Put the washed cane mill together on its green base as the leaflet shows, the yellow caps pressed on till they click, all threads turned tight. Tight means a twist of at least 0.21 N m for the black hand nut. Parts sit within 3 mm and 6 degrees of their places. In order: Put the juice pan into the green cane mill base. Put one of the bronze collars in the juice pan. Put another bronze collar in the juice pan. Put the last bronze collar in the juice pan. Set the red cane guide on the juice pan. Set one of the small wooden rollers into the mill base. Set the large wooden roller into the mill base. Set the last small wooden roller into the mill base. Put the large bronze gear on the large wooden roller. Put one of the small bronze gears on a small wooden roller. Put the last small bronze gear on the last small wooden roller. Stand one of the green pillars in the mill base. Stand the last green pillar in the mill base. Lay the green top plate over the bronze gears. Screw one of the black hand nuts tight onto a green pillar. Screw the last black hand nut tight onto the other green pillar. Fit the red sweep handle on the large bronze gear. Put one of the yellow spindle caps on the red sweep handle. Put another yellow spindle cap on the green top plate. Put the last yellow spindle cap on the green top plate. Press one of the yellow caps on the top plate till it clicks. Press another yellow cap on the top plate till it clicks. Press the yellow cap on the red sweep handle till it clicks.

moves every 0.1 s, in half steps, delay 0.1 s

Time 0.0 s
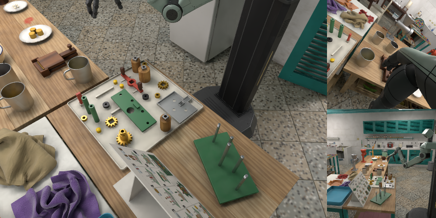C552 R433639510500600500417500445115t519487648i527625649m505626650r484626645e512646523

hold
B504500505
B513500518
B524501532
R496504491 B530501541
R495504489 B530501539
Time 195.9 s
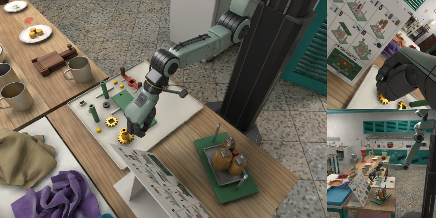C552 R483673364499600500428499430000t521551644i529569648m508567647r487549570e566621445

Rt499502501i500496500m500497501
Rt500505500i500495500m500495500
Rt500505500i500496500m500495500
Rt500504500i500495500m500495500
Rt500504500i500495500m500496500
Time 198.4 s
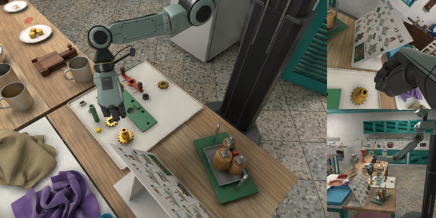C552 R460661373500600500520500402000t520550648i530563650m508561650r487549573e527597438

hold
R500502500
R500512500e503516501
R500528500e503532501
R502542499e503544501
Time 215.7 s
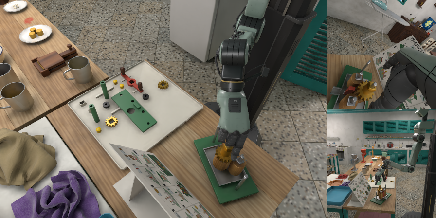C552 R551654345500600498498498400077t520491648i520621650m508552590r487549580e583624448

R455534592500496507500t500512500i500491500
R448540608501496509500t500511500i500494499
R448542610503496508500t499511500
R448540608503494508500t500511500i500496499
R447542606501494509500t500505500i500493500
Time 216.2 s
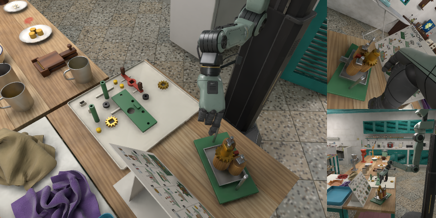C552 R538663371494600498502498400053t520509649i520610650m508552590r487549580e589627465

R446542607501496509500t500503500i500490500
R447542609503496508500t500503500i500490500
R447540609504494509500t500508500i500494500m500500499r500500499
R447540606502494511500t500499500i499500500m500501500r500499500
R449540605503496508500t499500500i500499500m500501500r500500501
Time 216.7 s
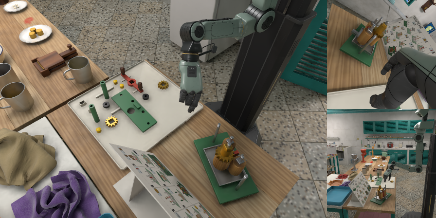C552 R523674401486599497508498400038t520518649i520597650m508552589r487549579e599627472

R448540603503496508500t500498500i500498500m500500501r500500501
R446540604503496508500
R445540607503496508500
R445540607504496509500
R449540602503496508500
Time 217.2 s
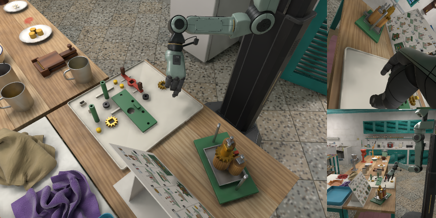C552 R509685430479598496512498401039t520516649i520596650m508553590r487548580e599627469

R455534589503496508500
R466524565503496505500
R478514540504498502500
R490506518
hold
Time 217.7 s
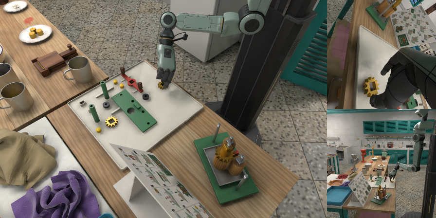C552 R500692448474597495515499401039t520516649i520596650m508553590r487548580e590627469

hold
hold
hold
R499514498
R499526498
